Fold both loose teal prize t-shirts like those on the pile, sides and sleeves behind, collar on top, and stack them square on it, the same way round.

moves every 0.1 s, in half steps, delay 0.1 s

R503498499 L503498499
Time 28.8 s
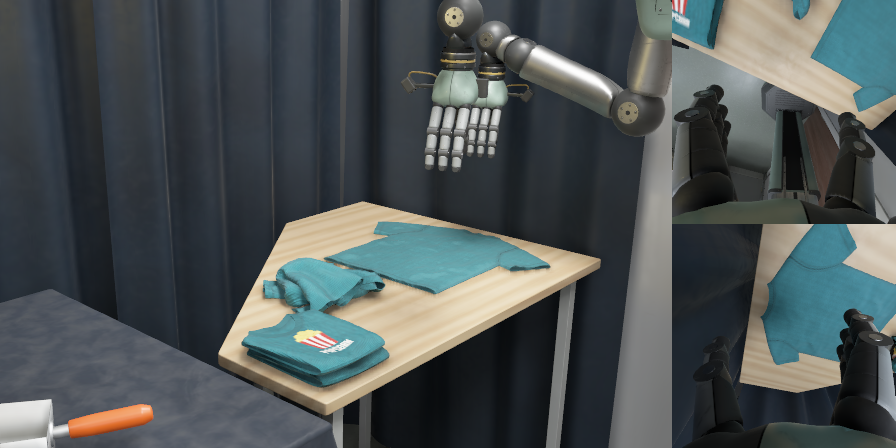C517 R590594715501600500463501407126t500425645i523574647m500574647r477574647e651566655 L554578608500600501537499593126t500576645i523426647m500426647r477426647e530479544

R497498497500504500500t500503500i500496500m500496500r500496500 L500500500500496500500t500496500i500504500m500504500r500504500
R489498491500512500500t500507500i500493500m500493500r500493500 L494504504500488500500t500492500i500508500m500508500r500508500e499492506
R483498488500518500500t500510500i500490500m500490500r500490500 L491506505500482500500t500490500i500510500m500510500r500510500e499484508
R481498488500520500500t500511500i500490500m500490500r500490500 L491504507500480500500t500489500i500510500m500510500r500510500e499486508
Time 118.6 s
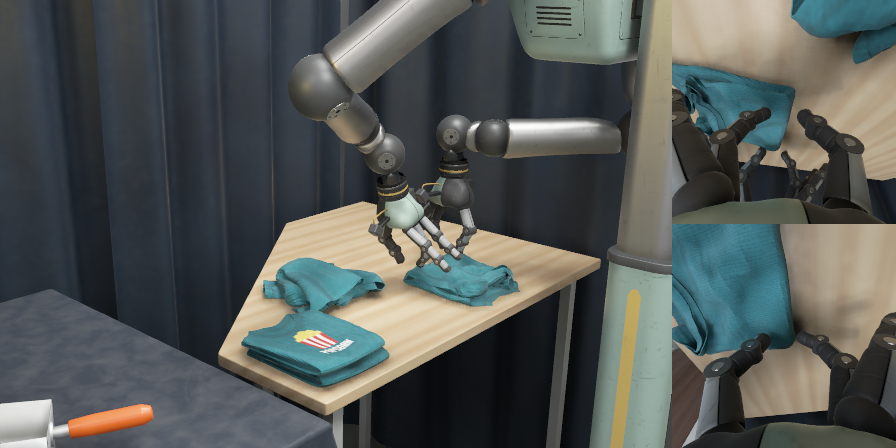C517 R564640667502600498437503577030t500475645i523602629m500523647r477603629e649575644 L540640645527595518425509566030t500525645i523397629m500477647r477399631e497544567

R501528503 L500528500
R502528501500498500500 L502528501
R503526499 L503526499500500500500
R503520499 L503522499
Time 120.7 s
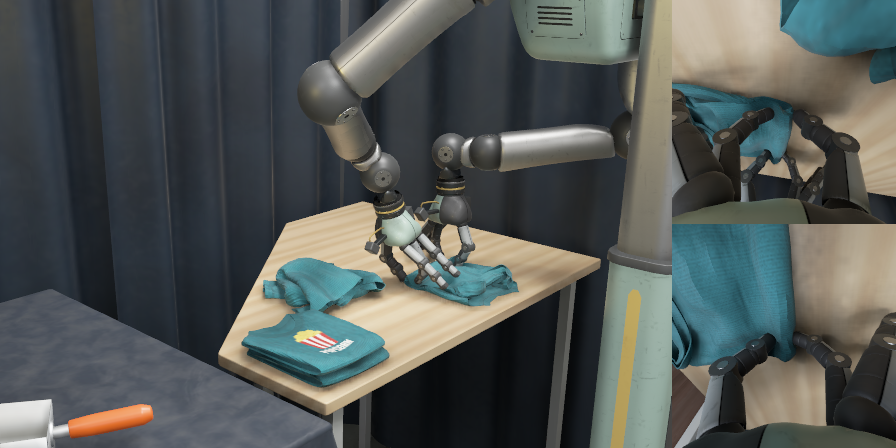C517 R565648666505600494435507575015t500482644i523602629m500515647r477603629e647575642 L541648644529594515428511568019t500519645i523397629m500482646r477400632e500547569

R507506494m500494500 L508508492t500496500m500504500
R507506494m500494499 L508508492t500496501m500504501
R507506494m500493500 L506508492t500496501
Rt500497501m500493499 Lt500496501m500503501
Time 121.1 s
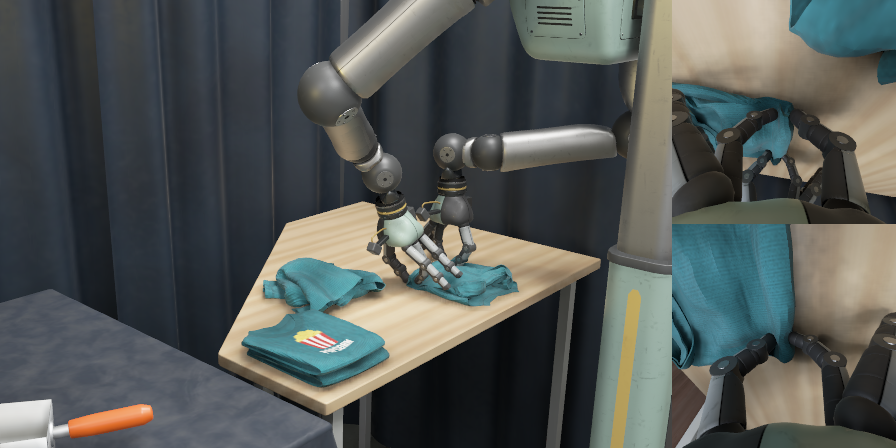C517 R565648666505600495435507575011t500483644i523602629m500511647r477603629e648575642 L542648644529594515428511568011t500515645i523397629m500486646r477400632e500547569

R506506496m500493499 Lt500495500m500499501
R506506496507500505500m500492499 L504510495495502496500t500494499m500498500
R506506496513500510500t500499500m500496498 L502510494491504492500t500494499
R508506497516500513500t500510497i500499501m500481490r500498501 L504510495489504491500t500494499
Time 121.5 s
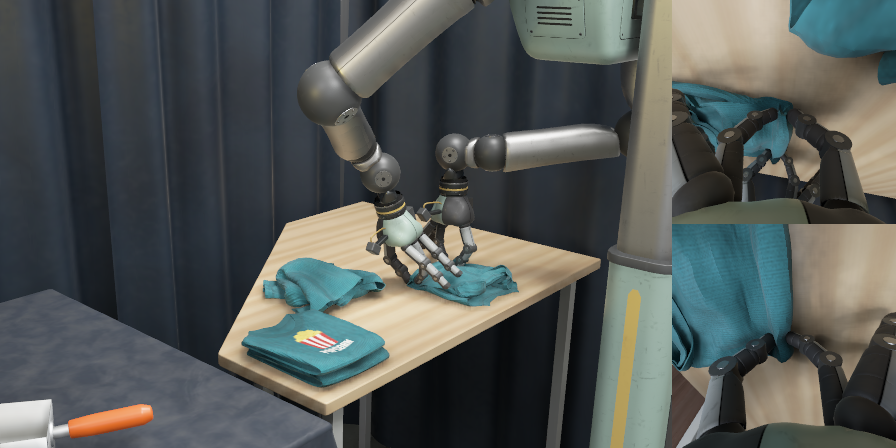C517 R565648665501600499434501576009t500482644i523602629m500508648r477603629e651575644 L542648644533594513429515569009t500512645i523397629m500485646r477400632e500547571

R508508497516500513500t500520492i500496504m500467479r500495504 L504508495491504492500t500495500
Rt500527487i500492506m500460471r500494505 Lt500495500
R504508500i500493506m500462472r500494505 L505508493497500497500m500500501
Ri500494505r500494505 Lt500495500
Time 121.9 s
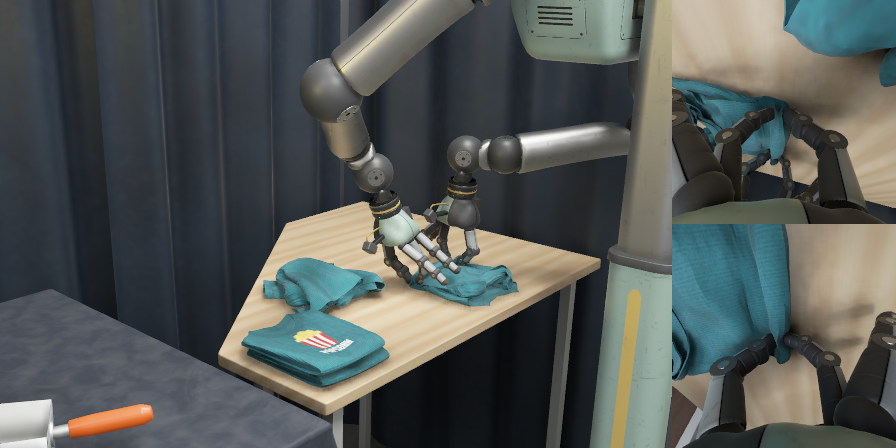C517 R566648665495600506435492575003t500485643i523596635m500505646r477597634e656575649 L542648644536593509431520570007t500507645i523397629m500482647r477400632e500547574

Rt500524488i500493505r500493505 Lt500495500m500501500
Rr500493505 Lt500495500
Rr500493504 Lt500494497i500501501m500513496r500498498
Ri500496503r500493504 Lt500484491i500504504m500529487r500501500
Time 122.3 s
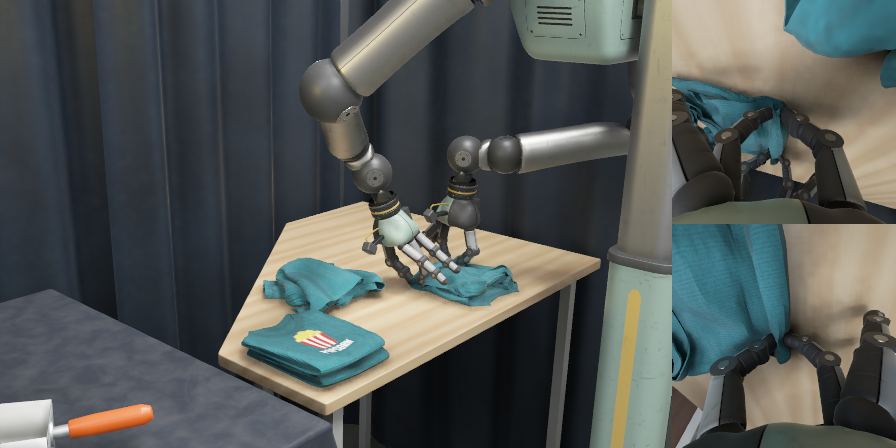C517 R566648665495600506435492575003t500485643i523589640m500505646r477589640e656575649 L542648644537593509431521569006t500504645i523398629m500481647r477400632e500547574

Ri500495503r500494503 Lt500476484i500506505m500542476r500504503
Ri500496502r500494503 Lt500475483i500506505m500542474r500505504
Ri500499500r500494503 Li500506505r500504503
Ri500499500r500494503 Li500506505r500503502
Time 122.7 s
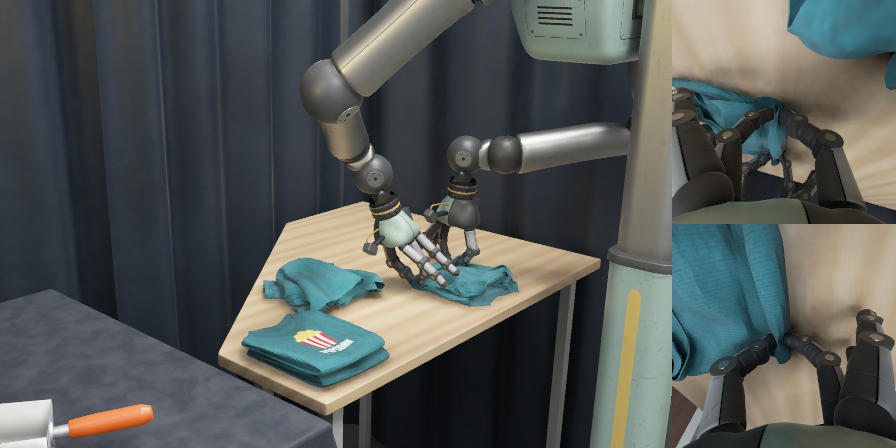C517 R566648665495600506435492575003t500485643i523585642m500505646r477582643e656575649 L543648643537592508431521569002t500503644i523404634m500483647r477408638e500547574

Ri500497502 Li500507505r500502501
Ri500495502 Li500506504r500501500
hold
Ri500498501 Li500505503
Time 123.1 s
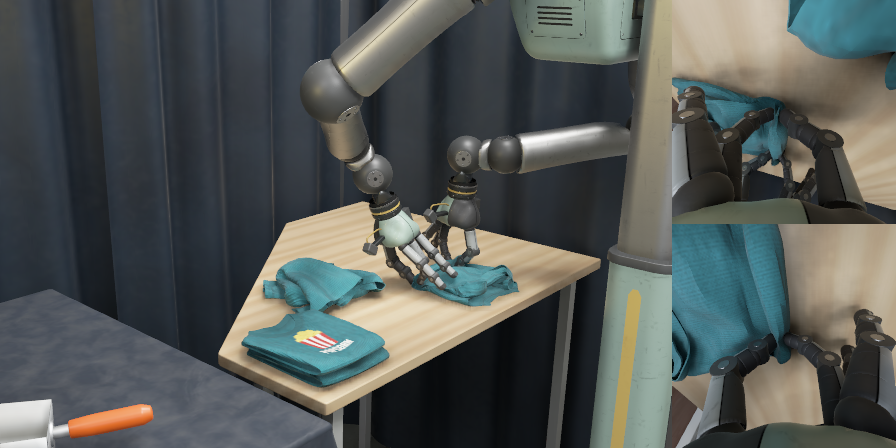C517 R566648665495600506435492575003t500485643i523581644m500505646r477578645e656575649 L543648643537592508431522569002t500503644i523410639m500483647r477414642e500547574

Ri500497501 Li500505503r500496498
Li500505503
hold
R504500500 L502498494499500502500i500503501
R505486498503500503500 L503484493500500504500
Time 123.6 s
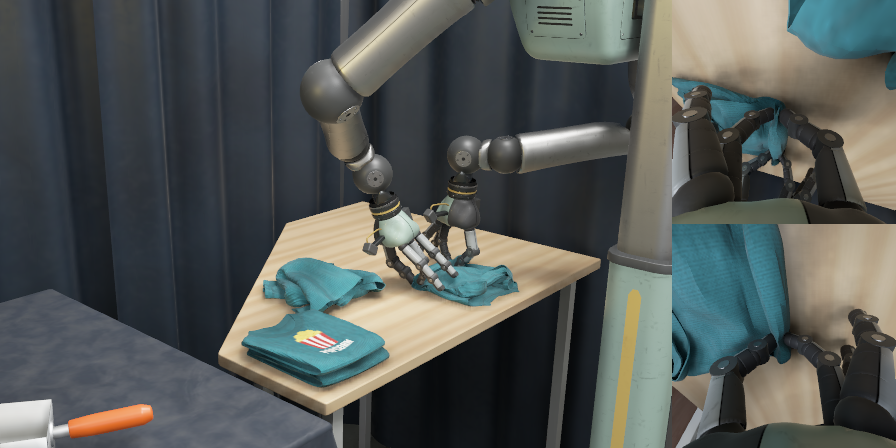C517 R566648665495600506435492575003t500485643i523577645m500505646r477578645e656575649 L543648643537592508431522569002t500503644i523416643m500483647r477412641e500547574

R508472497 L506468492504498506500i500502501r500501500
R509458495 L508454492506498507500t500478486i500504502m500539478
R509454493 L509454493505498504500t500484491i500505502m500531485r500503502
R507460494502500501500 L507460494505498504500t500489494m500522491r500506503
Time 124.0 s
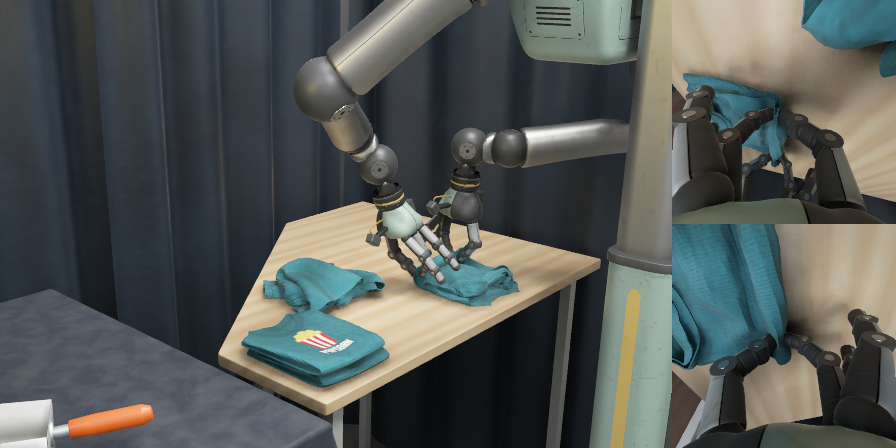C517 R567641664494600507435490575003t500485643i523577645m500505646r477578645e660574652 L544641642534594511430517569002t500503644i523419644m500483647r477413641e497544569

R504474495 L504472495t500490494i500503501
R503488499 Lr500502501
Lt500489494r500502501
Lr500502501
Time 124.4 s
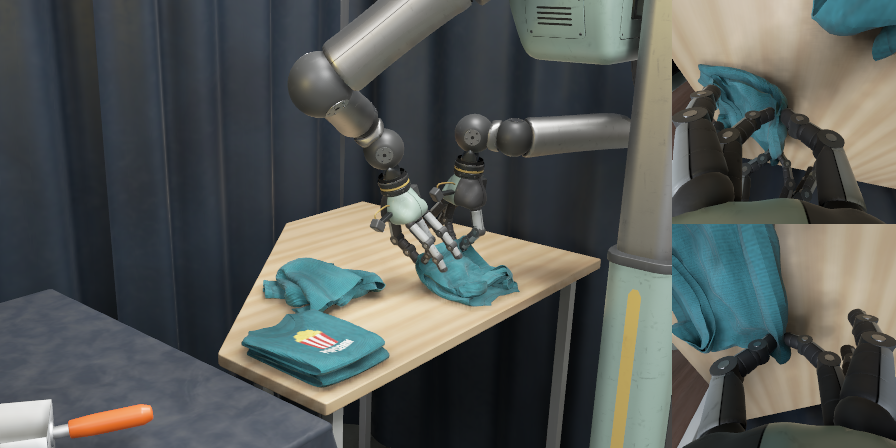C517 R568636664493599508435490575003t500485643i523577645m500505646r477578645e661573654 L544636641532594512429515569003t500504644i523423645m500484647r477418643e496543567

Lr500502501
Li500499500
Lr500501500
hold
Lr500501500
Lr500502501
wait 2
R501486498502500501500 L501486498503500503500
R501468498503498503500 L502470496507498509500
